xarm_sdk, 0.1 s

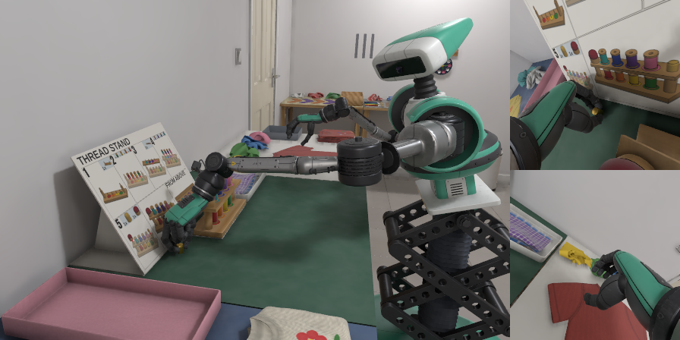R 522 -296 129, 40 -3 -92, 91 -8 40, 47, tips 14 16 124, 21 78 125, 4 78 125, -13 78 122, -28 80 110. L 708 473 19, 1 0 -100, -71 -70 -1, 9, tips 15 -35 124, 24 -57 125, 7 -60 125, -9 -40 59, -21 -39 53. Base. Camera 331 1307 496, 21 -93 -30, -97 -22 1
right.set_servo_cartesian([522.5, -296.0, 128.5, 156.5, -0.4, 85.0])
right.set_gripper_position(416)
right.move_thumb(14.4, 15.8, 124.3)
right.move_index(20.8, 77.6, 125.1)
right.move_middle(4.2, 77.9, 125.1)
right.move_ring(-12.5, 78.1, 121.9)
right.move_little(-27.8, 79.6, 109.6)
left.set_servo_cartesian([708.1, 473.2, 19.4, -179.6, -0.3, -45.2])
left.set_gripper_position(76)
left.move_thumb(15.1, -34.9, 123.8)
left.move_index(24.1, -57.4, 125.4)
left.move_middle(6.5, -59.7, 124.9)
left.move_ring(-9.3, -39.6, 58.8)
left.move_little(-20.9, -39.2, 53.0)
base.move(0.0, 0.0, 0.0)

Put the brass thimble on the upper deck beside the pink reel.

right.move_thumb(14.5, 15.6, 124.3)
right.move_index(20.8, 77.7, 125.1)
right.move_ring(-12.5, 78.7, 121.9)
right.move_little(-27.8, 79.4, 109.6)
left.set_servo_cartesian([708.3, 473.2, 23.9, -179.6, -0.3, -45.2])
left.set_gripper_position(0)
left.move_thumb(16.1, -46.8, 119.8)
left.move_index(22.0, -50.8, 122.8)
left.move_middle(5.6, -54.2, 122.3)
left.move_ring(-10.3, -40.6, 56.8)
left.move_little(-20.9, -40.2, 52.0)
